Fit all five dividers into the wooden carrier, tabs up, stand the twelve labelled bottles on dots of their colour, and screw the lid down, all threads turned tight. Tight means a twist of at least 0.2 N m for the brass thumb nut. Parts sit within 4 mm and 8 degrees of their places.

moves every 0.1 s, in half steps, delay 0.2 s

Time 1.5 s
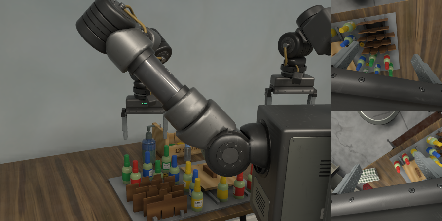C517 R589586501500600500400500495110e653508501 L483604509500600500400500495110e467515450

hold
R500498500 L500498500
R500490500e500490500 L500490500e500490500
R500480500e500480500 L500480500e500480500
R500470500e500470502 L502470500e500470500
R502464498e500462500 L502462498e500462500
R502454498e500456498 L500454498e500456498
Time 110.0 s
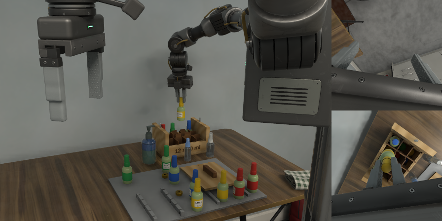C517 R516619665507598520594500465019e557521626 L468541377500600500479500402110e521451346

R498548500
R500544500
R500538500
R500532500
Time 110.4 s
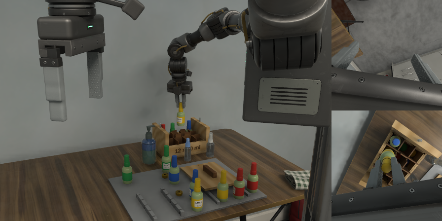C517 R515627665508598520594500465019e555525625 L468541377500600500479500402110e521451346

R500532500
R500538498
R500550498
R500558500
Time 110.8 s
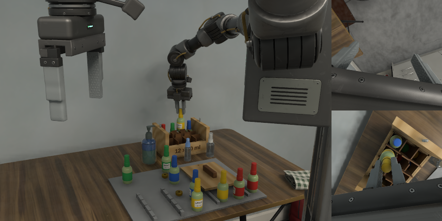C517 R515634665507598520594500465019e552530624 L469541377500600500479500402110e521451346

R500558500
R500552500
R500536500
R500522498
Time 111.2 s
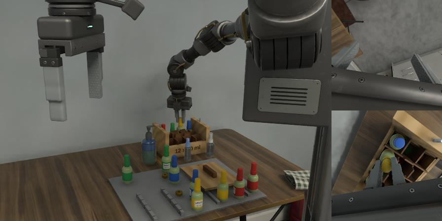C517 R515646665508598520594500465019e548538621 L468541377500600500479500402110e521451346

R502508500
R500502500
hold
hold
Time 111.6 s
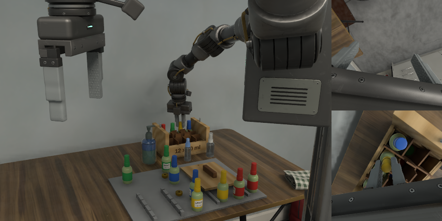C517 R515650665507598520594500465019e545542619 L468541377500600500479500402110e521451346

R500502500500500498510
hold
hold
hold
R500496500
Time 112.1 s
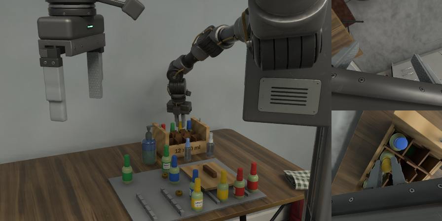C517 R515650665508598520594499465020e545542619 L468541377500600500479500402110e521451346

R500478500
R500458498
R500440490
R499434474498500502500e535442525
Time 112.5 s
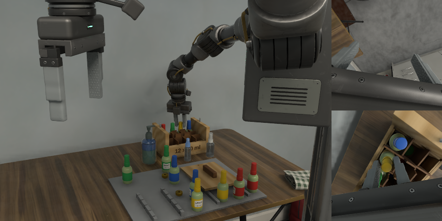C517 R515649665508598520594499465029e545541619 L468541377500600500479500402110e521451346

R496446442496500502500e539446521
R493464410494500502500e535464517
R490482392494500502500e526476509
R490496388492500502500
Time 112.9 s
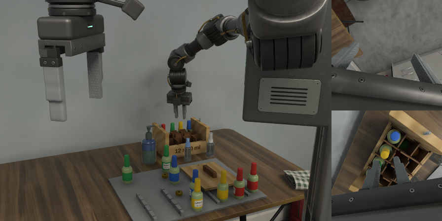C517 R515637659507598519594500465029e552530624 L469541377500600500479500402110e521451346

R489502384492500502500
R489506384492500502500
R490504386492500502500
R492506386492500502500
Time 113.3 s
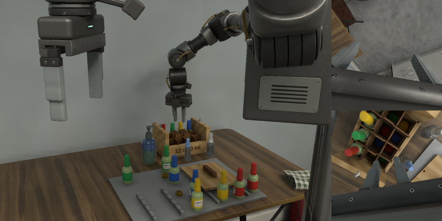C517 R513635636505599515594500465029e556527625 L469541377500600500479500402110e521451346

R490504386492500502500e470508491
R490504386492500502500e464506489
R490504386492500502500e457510486
R489504384492500502500
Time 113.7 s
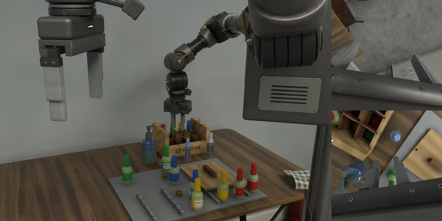C517 R511636613503599510594500465029e553529624 L469541377500600500479500402110e521451346

R490506386492500502500
R490506386492500502500
R490510388492498502500
R490512394492498502500e439522464
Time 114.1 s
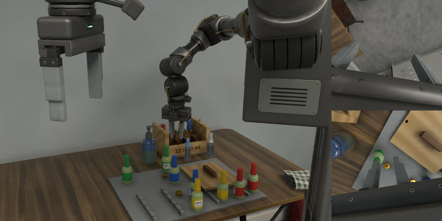C517 R509637589501600505594501465029e543532620 L468541377500600500479500402110e521451346

R493518420
R496520450
R499516476498500500500
R500506492
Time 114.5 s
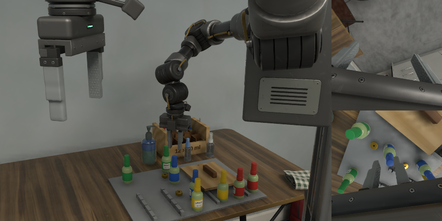C517 R507639568500600501594500465029e531537613 L468541377500600500479500402110e521451346

hold
hold
hold
R500520502
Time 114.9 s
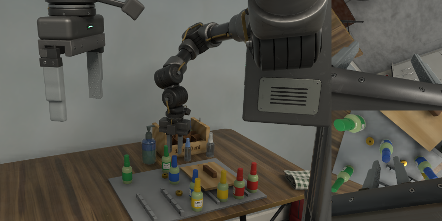C517 R507641565500600500594500465029e529539612 L469541377500600500479500402110e521451346

R500542502
R500548502
R500538502
R500522500
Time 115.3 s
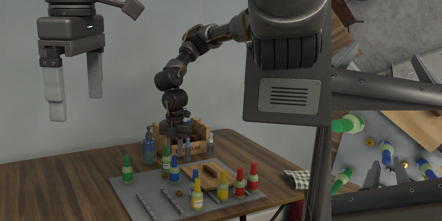C517 R506645565500600500594500465029e530542611 L468541377500600500479500402110e521451346

hold
hold
hold
hold
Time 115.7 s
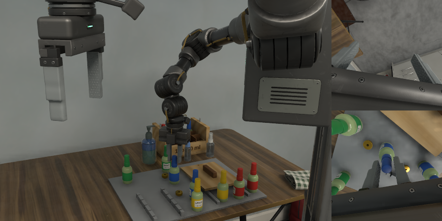C517 R506651565500600500594500465029e530545610 L468541377500600500479500402110e521451346

R500500502500500500486
hold
hold
hold
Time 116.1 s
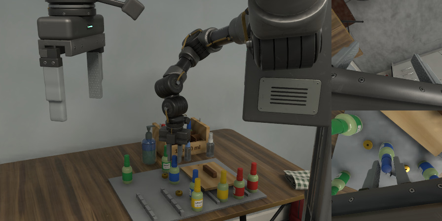C517 R506650566500600500594500466029e530545610 L468541377500600500479500402110e521451346

hold
hold
R502490500500500500494
R502474500
R500448500
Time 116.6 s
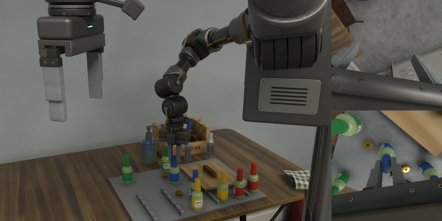C517 R506650566500600500594500466019e530545610 L468541377500600500479500402110e521451346

R500424500
R500408510e507436520
R501402526
R502408550
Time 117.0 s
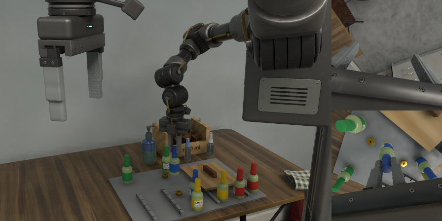C517 R507638566500600500594500466019e531539612 L468541377500600500479500402110e521451346

R505426574
R506450594
R504470606
R504484610
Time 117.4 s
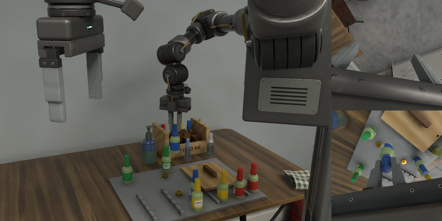C517 R507621577500600500594500466019e539526619 L468541377500600500479500402110e521451346

R504490610
R504492610e557486516
R504492610e548486510
R504492610e536490509
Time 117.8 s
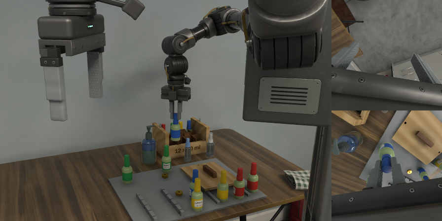C517 R508618600500600499594500466019e555522625 L469541377500600500479500402110e521451346

R506492610
R504492612
R504492612
R504496608
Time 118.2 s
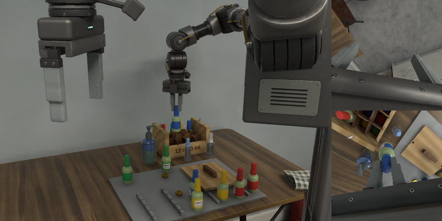C517 R509616623500600499594500466019e563520627 L469541377500600500479500402110e521452346

R504502600
R503510580
R502520550
R501520522502502500500
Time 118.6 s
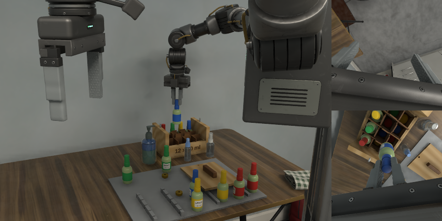C517 R510616645500600499594500465019e563521627 L469541377500600500479500402110e521452346

hold
R500502500
hold
hold
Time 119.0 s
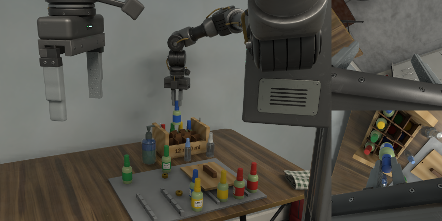C517 R510619649500600500594500465019e560522626 L468541377500600500479500402110e521452346

R498520500
R496540500
R498548500e478516495
R500542500
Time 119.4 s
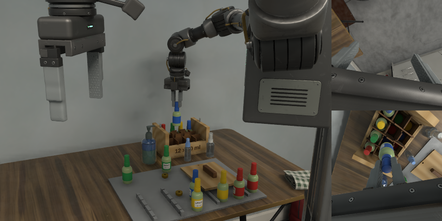C517 R510622649500600500594500465019e559523626 L469541377500600500479500402110e521452346

R500536500500500500500
R502534500
R500532500
R500538500
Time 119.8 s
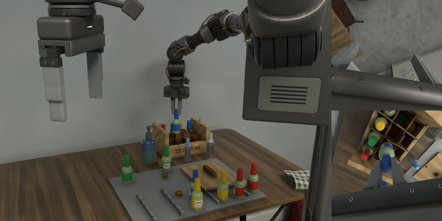C517 R510630650500600500594500465019e555527625 L468541377500600500479500402110e521451346

R500548500
R500560500
R500558500
R500552500
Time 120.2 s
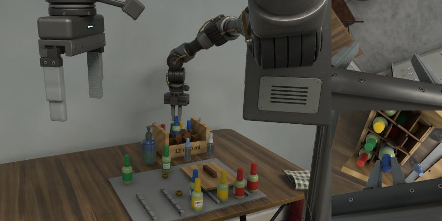C517 R509640649500600500594500465019e552532623 L469541377500600500479500402110e521451346

R500536500
R500522498
hold
R500502500
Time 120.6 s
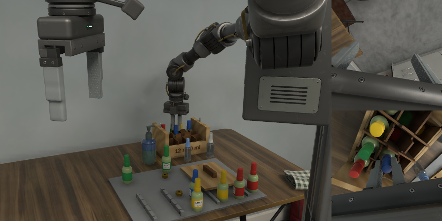C517 R509649650500600500594500465019e548539620 L468541377500600500479500402110e521451346

R500500500
hold
hold
R500500500500500500510
hold
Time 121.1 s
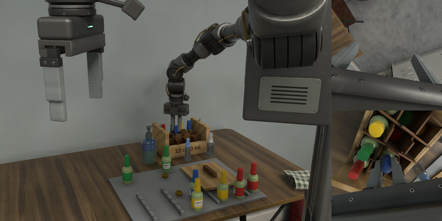C517 R509650649500600500594500465019e548540620 L468541377500600500479500402110e521451346

hold
hold
R500488500
R500468500
R498440494500502500500
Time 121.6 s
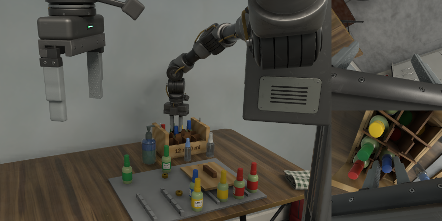C517 R509650649500600500594500465029e548540620 L468541377500600500479500402110e521451346

R491418484500504500500
R478416461500510500500
R461432433498518500500e504458508
R449456412498522498500
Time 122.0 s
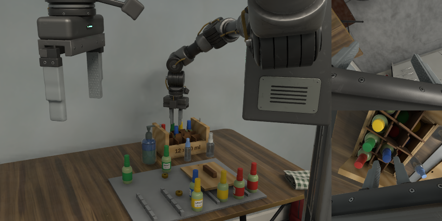C517 R509639648500600500593500463029e552533623 L468541377500600500479500402110e521451346

R442478404500526498500
R440492400500526500500
R442500398498526500500
R442498398498528500500
